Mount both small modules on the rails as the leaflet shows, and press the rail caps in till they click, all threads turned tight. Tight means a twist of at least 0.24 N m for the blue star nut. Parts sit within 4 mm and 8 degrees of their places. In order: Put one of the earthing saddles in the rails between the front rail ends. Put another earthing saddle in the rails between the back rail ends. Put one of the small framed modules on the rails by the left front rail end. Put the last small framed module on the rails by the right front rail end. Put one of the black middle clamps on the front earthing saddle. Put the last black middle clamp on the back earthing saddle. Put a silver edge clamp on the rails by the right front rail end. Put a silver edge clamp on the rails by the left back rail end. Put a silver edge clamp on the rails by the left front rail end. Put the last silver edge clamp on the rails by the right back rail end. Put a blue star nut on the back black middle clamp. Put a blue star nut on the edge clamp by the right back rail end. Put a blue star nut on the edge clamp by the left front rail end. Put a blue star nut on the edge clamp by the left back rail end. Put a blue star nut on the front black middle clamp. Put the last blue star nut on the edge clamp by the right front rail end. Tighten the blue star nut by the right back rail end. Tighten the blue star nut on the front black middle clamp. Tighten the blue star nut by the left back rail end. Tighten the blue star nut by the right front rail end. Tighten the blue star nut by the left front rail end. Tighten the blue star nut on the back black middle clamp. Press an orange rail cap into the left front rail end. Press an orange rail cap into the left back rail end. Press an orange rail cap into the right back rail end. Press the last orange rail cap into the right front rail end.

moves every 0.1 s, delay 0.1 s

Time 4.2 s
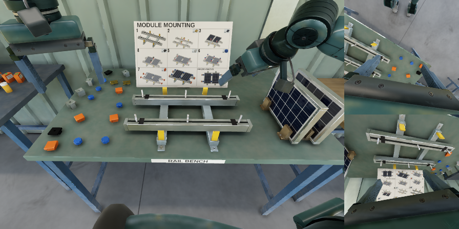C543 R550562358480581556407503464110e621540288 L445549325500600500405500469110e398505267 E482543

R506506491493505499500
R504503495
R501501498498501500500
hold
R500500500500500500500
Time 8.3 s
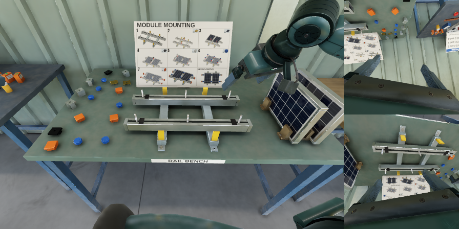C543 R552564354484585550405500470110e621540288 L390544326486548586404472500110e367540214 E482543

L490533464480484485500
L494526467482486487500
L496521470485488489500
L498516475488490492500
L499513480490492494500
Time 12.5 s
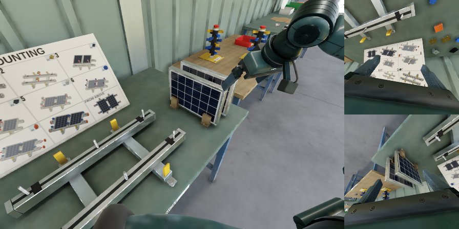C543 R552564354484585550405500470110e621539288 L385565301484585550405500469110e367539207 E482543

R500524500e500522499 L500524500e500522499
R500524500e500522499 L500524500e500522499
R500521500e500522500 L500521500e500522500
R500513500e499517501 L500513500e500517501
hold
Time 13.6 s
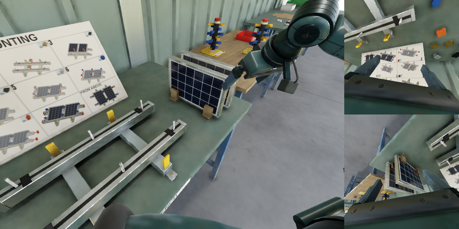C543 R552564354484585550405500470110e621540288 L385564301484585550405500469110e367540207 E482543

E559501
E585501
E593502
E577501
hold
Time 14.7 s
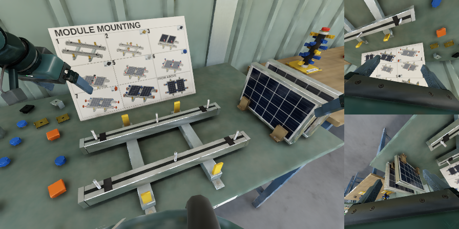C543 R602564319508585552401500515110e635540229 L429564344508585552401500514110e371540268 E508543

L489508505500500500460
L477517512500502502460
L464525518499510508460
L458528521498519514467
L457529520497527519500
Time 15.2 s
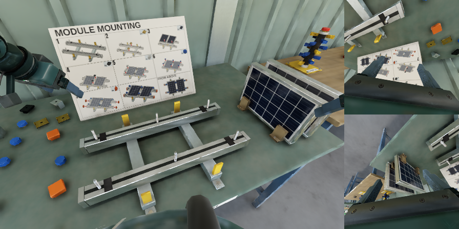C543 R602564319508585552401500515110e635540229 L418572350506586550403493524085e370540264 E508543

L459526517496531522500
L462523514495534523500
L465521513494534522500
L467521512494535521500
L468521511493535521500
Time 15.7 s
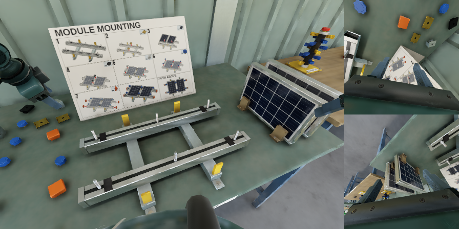C543 R602564319508585552401500515110e635540229 L398584358499591541439466572066e371542266 E508543

L468520510493535520500
L468520510492536520500
L468520510491536519500
L468521511490536518500
L466522511489536517500
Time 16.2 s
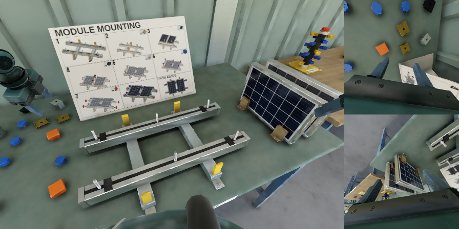C543 R602564319508585552401500515110e635540229 L381595364489594532507469595066e373544272 E508543

L464524511489536516500e509503518
L463526512489535514500
L463526513490532513500
L469525511492524510500
L478520508495514506500
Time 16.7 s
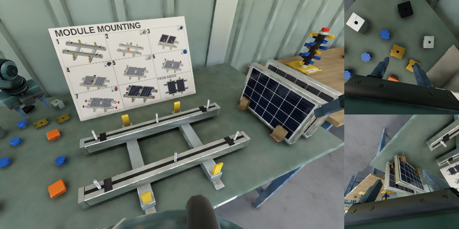C543 R602564319508585552401500515110e635540229 L363609370481596522566496575066e379548282 E508543

L489511504498507503500
hold
hold
hold
L499508500
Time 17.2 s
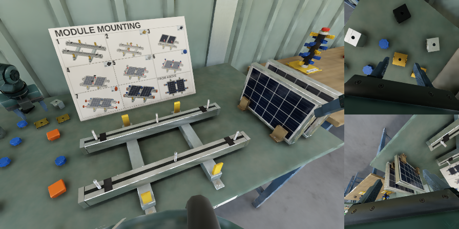C543 R602564319508585552401500515110e635540229 L358613372479595521572500569066e382550287 E508543

L498516500500500499500
L498522500
L498524500
L498521500
L498516501
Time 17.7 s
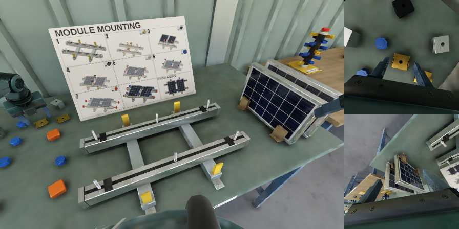C543 R602564319508585552401500515110e635540229 L357622372480596521572500569066e383553288 E508543

L499510501
L500505501
hold
hold
hold
L500500500500501500460
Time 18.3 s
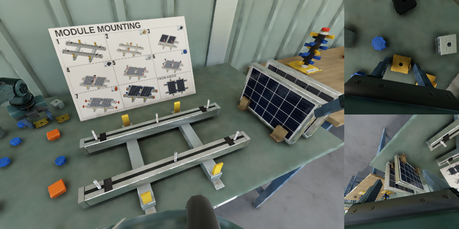C543 R602564319508585552401500515110e635540229 L357626372480596521572500569066e385556289 E508543

L500500500500501500460
L500500500500500500460
L500500500500500500460
L500500500500500500490
L500500500500500500490
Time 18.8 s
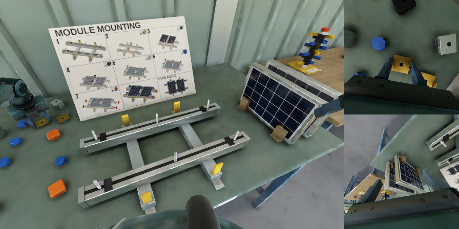C543 R602564319508585552401500515110e635540229 L357626372480596522573500568046e385556289 E508543

L499500500500500500490
hold
L500500500
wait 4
L509490499
L520480498
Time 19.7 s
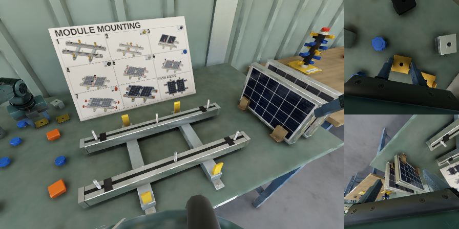C543 R602564319508585552401500515110e635540229 L357626372480596522573500568046e385556289 E508543

L536473496
L550473494500502500500
L558476491498509499500e492488492
L561480489496515499500e495489494
L562483486495520499500
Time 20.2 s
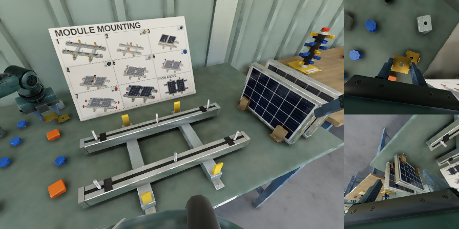C543 R602564319508585552401500515110e635540229 L377614369481596522576500565046e379550283 E508543

L564485484494523499500
L563485483494526498500
L564486482495528497500
L563488480496529497500
L563489479496530498500
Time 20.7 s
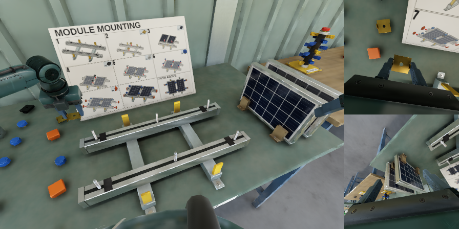C543 R602564319508585552401500515110e635540229 L409605361491598520596503527046e379548283 E508543

L562489478497532498500e508497512
L562489476498532497500
L562490475499532497500
L561491474500531497500
L561491474500531496500
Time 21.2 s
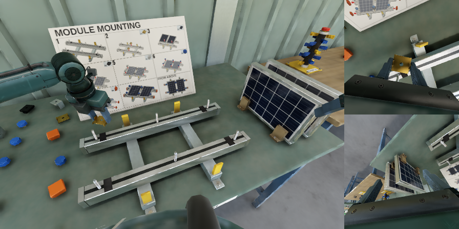C543 R602564319508585552401500515110e635540229 L441600349505598517596500472046e383547289 E508543

L559491473501530496500
L559492471502530497500e520500521
L559493470503528497500e522499522
L559493469503526497500
L558494469503524496500
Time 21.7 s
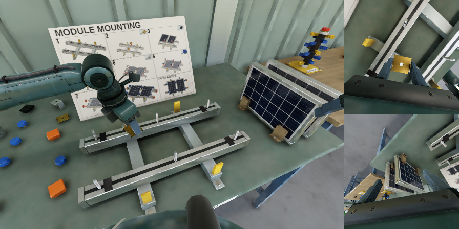C543 R602564319508585552401500515110e635540229 L473595334518597514567498426046e393548299 E508543

L556496469503521497500
L552499469503517497500
L540502475503511498500
L527505482
L513504491500501499500
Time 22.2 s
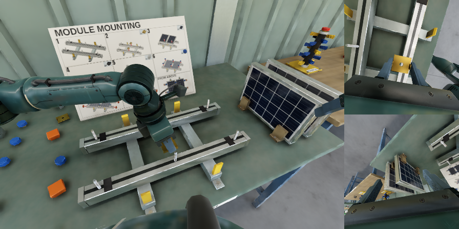C543 R602564319508585552401500515110e635540229 L500594318527596511538500408046e410550311 E508543

hold
hold
hold
L501500500
L502501500
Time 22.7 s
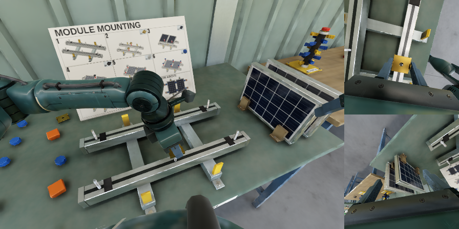C543 R602564319508585552401500515110e635540229 L503595316528595511537500407046e413551312 E508543

L502501499
L502502499
L502503498
L501504499
L500505499
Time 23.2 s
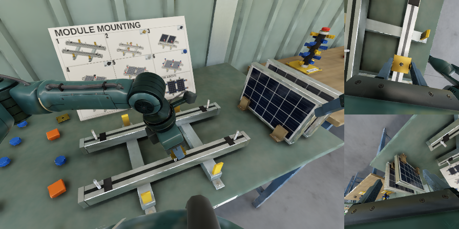C543 R602564319508585552401500515110e635540229 L504596315528595511537500407046e414552313 E508543

L500506500
L500506500
L500506500
L500505500
L499508500
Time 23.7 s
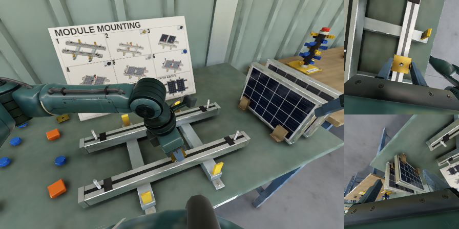C543 R602564319508585552401500515110e635540229 L504598315528595511537500407046e414553312 E508543

L500500500
hold
hold
hold
hold
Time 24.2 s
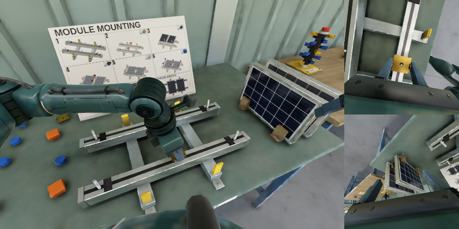C543 R602564319508585552401500515110e635540229 L504598315528595511537500407046e414553312 E508543

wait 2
L500502500
L500505500
L499507500
L499510500
L500500501500500500500
L500500500499500501500
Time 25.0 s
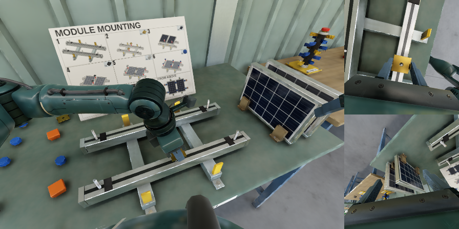C543 R602564319508585552401500515110e635540229 L504598316528595512537501407046e414553313 E508543

hold
hold
hold
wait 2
L500495500
L500490500
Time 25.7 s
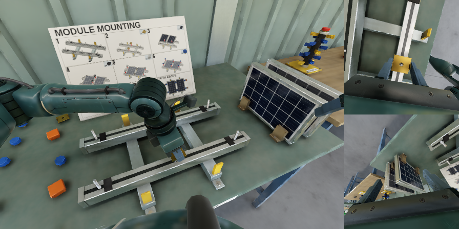C543 R602564319508585552401500515110e635540229 L504598315528595511537500407046e414553312 E508543

L500487500
L500489500
L500493500
hold
hold
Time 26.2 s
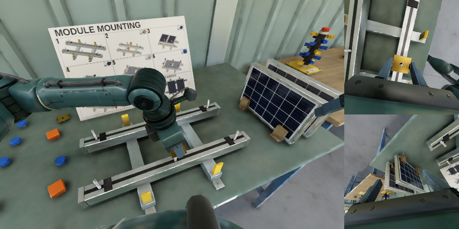C543 R602564319508585552401500515110e635540229 L504593315528595511537500407046e415550313 E508543

hold
L500501500
L500503500
L500504499
L500505499
L500504500
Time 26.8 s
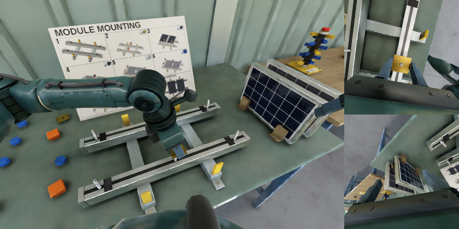C543 R602564319508585552401500515110e635540229 L504595315528595511537500407046e415551313 E508543

L499504500
L499505500
L500506499
L500505500
L500505500
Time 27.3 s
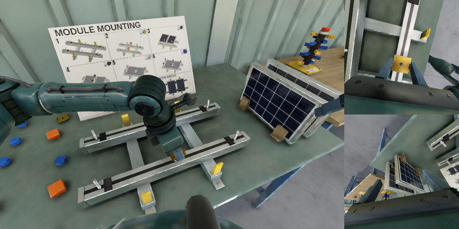C543 R602564319508585552401500515110e635540229 L504597315528595511537500407046e414552312 E508543

L500506500
L500506500
L500506500
L500505500
L500505500
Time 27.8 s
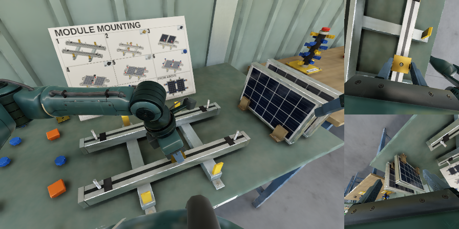C543 R602564319508585552401500515110e635540229 L504600315528595511537500407046e414554312 E508543

L500506500
L500506500
L500506500
L500505500
L500505500
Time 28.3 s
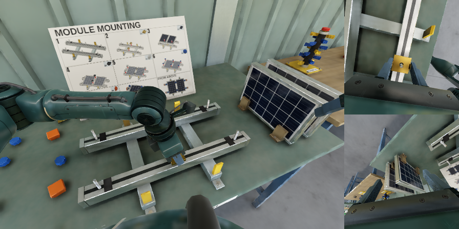C543 R602564319508585552401500515110e635540229 L504603315528595511537500407046e414555312 E508543

L500506500
L500506500
L500506500
L500505500
L500505500
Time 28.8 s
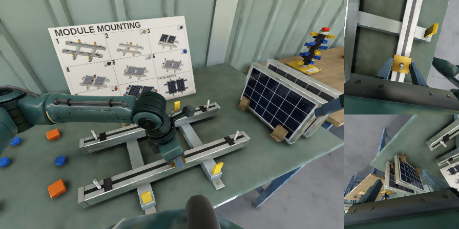C543 R602564319508585552401500515110e635540229 L504606315528595511537500407046e414557311 E508543

L500505500
L500506500
L500506500
L500506500
L500506500
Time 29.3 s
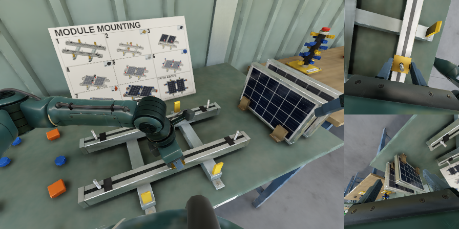C543 R602564319508585552401500515110e635540229 L504609315528595511537500407046e414558311 E508543

L500505500
L500505500499500501500
L500500500499500500500
hold
hold
hold
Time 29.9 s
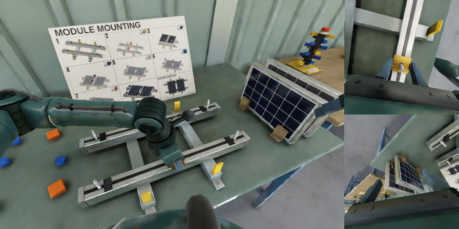C543 R602564319508585552401500515110e635540229 L504609315528595511537500407046e414559311 E508543

hold
hold
L500500500500500500514
hold
hold
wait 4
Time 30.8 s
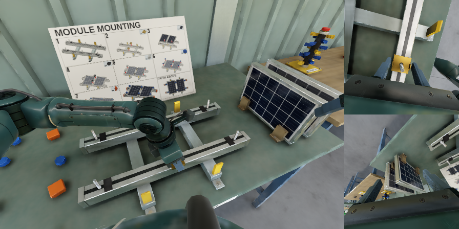C543 R602564319508585552401500515110e635540229 L504609315528595511537500407059e414559311 E508543

hold
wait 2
L496488500
L490476502500500500506
L473473510
L456479518499498501500
